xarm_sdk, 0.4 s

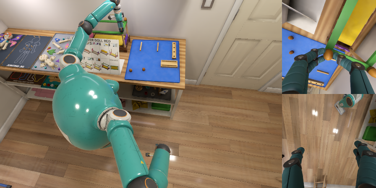R 112 -456 64, 1 1 -100, 64 77 1, 126, tips 0 -75 146, 12 74 147, -12 74 147. L 571 469 253, 1 0 -100, 49 87 0, 18, tips 0 18 145, 12 -17 147, -12 -17 146. Base. Camera -9 -498 1024, 30 41 -86, 74 -67 -5
right.set_servo_cartesian([111.8, -455.7, 64.0, 179.4, 0.0, 140.0])
right.set_gripper_position(850)
right.move_thumb(0.0, -74.9, 145.6)
right.move_index(11.5, 73.7, 146.7)
right.move_middle(-11.5, 73.7, 146.7)
left.set_servo_cartesian([571.3, 469.3, 252.9, 179.8, 0.6, 150.7])
left.set_gripper_position(120)
left.move_thumb(0.0, 17.9, 145.4)
left.move_index(11.5, -16.8, 146.6)
left.move_middle(-11.5, -17.1, 146.2)
base.move(0.0, 0.0, 0.0)

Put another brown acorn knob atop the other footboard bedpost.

right.set_servo_cartesian([111.9, -455.6, 64.2, 179.4, 0.0, 140.0])
right.move_index(11.5, 73.6, 146.8)
right.move_middle(-11.5, 73.6, 146.8)
left.set_servo_cartesian([573.6, 467.9, 251.8, 179.3, 0.2, 97.9])
left.set_gripper_position(18)
left.move_thumb(0.0, 7.9, 141.7)
left.move_index(11.5, -10.3, 144.6)
left.move_middle(-11.5, -8.6, 143.3)
base.move(0.1, 0.0, 0.0)
